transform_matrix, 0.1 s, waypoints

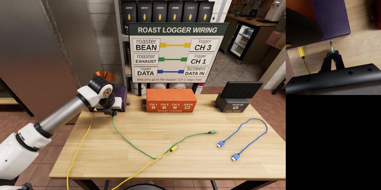R 663 170 49, 30 2 -95, 3 -100 -1, 14. Base. Camera 254 3 526, 76 3 -65, 4 -100 0
matrix: 0.955 0.027 0.297 0.663 0.023 -1.000 0.016 0.170 0.297 -0.009 -0.955 0.049; gripper: 0.014
base: 0.000 0.000 0.000

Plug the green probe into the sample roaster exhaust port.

matrix: 0.953 0.026 0.301 0.672 0.023 -1.000 0.012 0.171 0.302 -0.005 -0.953 0.049; gripper: 0.000
